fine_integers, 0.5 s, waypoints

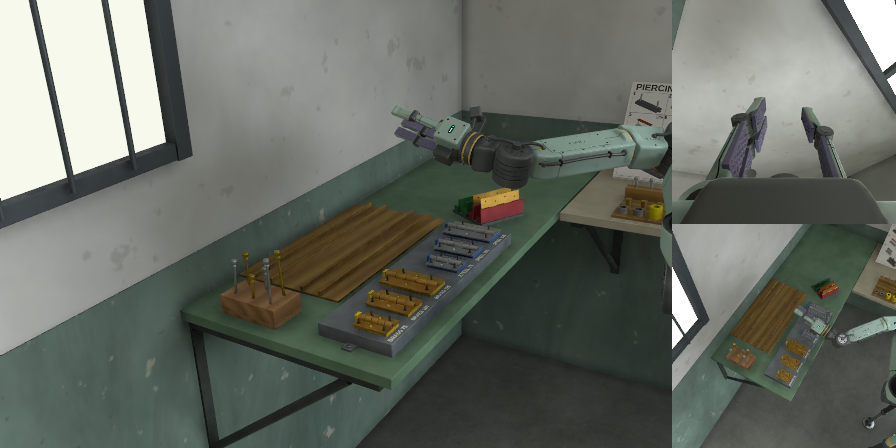R 809 -78 392, 97 -7 23, -13 64 76, 45. Base. Camera 94 1171 768, 54 -75 -38, -82 -56 -6
80922,-7840,39247,6430,12124,6921,4548,0,0,0

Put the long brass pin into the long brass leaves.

89032,4305,25769,3607,15950,2032,2794,9,2,0
